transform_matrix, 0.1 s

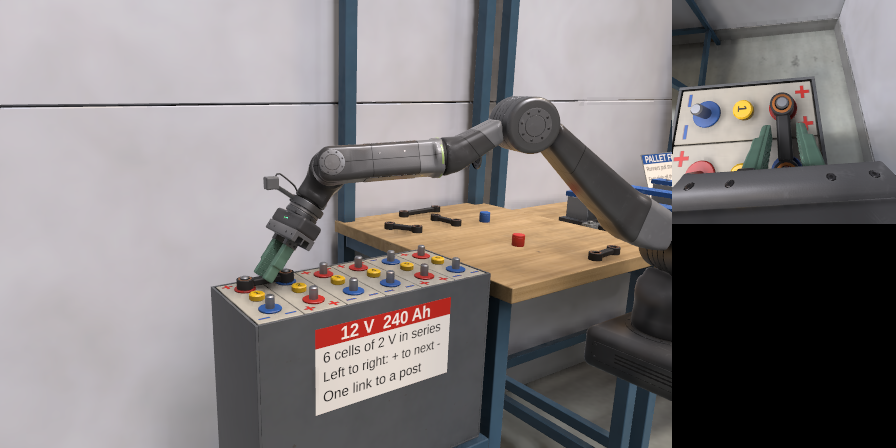R 425 753 907, 1 60 -80, 100 -1 0, 29. Base. Camera -478 1168 1236, 82 -52 -23, -53 -85 0
matrix: 0.010 1.000 0.007 0.425 0.796 -0.013 0.605 0.753 0.605 0.000 -0.797 0.907; gripper: 0.029
base: 0.000 0.000 0.000

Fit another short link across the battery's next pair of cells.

matrix: 0.032 0.999 0.023 0.431 0.797 -0.039 0.603 0.740 0.604 -0.001 -0.797 0.935
